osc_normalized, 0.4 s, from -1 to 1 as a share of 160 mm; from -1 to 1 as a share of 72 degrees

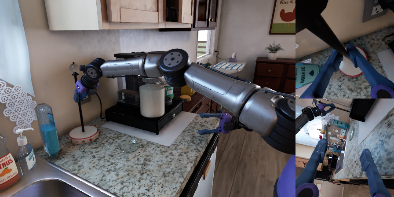R 479 215 80, 20 98 0, 0 0 -100, 70. L 654 748 202, 55 44 -71, 63 -78 0, 10. Camera -247 649 496, 91 -23 -34, -25 -97 -2

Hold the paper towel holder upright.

[0.000, 0.000, 0.000, 0.000, 0.000, 0.000, -0.40, 0.005, -0.001, 0.106, 0.000, 0.000, 0.000, 1.00]
